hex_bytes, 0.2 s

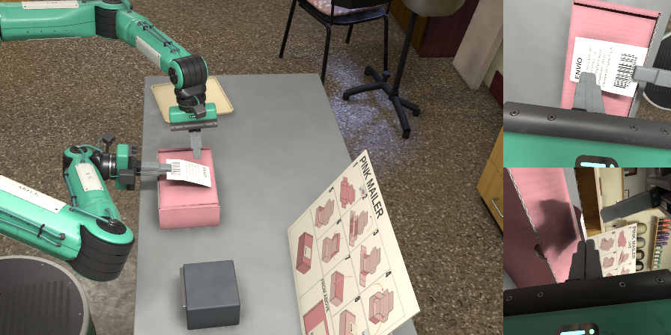R -164 934 1047, 98 14 13, 13 -99 2, 0. L -90 903 1078, 10 96 -24, -99 7 -13, 0. Base. Camera 1847, 3 66 75, 100 -5 0

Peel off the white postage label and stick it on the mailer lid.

7DE76A7EC7E68167FFFFF8557D3953802727801FFF800800800
